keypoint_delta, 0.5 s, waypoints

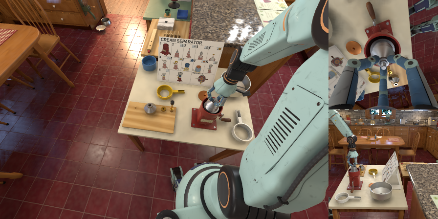R 259 564 357, -6 100 -2, -84 -6 -54, 21, tips 0 -18 146, 16 10 146, -16 9 147. Base. Camera 795, 0 88 47, 100 0 0

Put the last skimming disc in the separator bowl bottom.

R500512499488499493513501509t500512494i486491492m516491491 B500500500
